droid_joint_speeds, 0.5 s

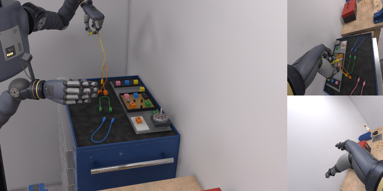R joints 5 12 3 136 10 -43 81, 542 -209 378, 76 65 -4, 63 -72 28, 96, tips 15 -12 123, 21 106 124, 4 106 125, -13 107 122, -28 104 102. L joints -24 69 68 140 101 -94 16, 313 344 357, 1 -4 -100, -93 37 -2, 0, tips 18 -35 107, 18 -55 109, 6 -45 63, -10 -43 56, -22 -42 51. Torso joints 894. Base. Camera 960 -1114 841, -23 87 -45, 96 28 6

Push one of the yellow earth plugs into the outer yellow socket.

[0.00, 0.00, 0.00, 0.00, 0.00, 0.00, 0.00, 0.00, 0.000, 0.000, 0.000, 0.000, 0.000, 0.000, 0.000, 0.000, 0.000, 0.000, 0.000, 0.000, 0.000, 0.000, 0.000, 0.05, 0.02, 0.22, 0.04, 0.43, -0.07, 0.34, 1.00, 0.000, 0.000, 0.000, 0.000, 0.000, 0.000, 0.000, 0.000, 0.000, 0.000, 0.000, 0.000, 0.000, 0.000, 0.000, 0.000, 0.000, 0.000, 0.000]
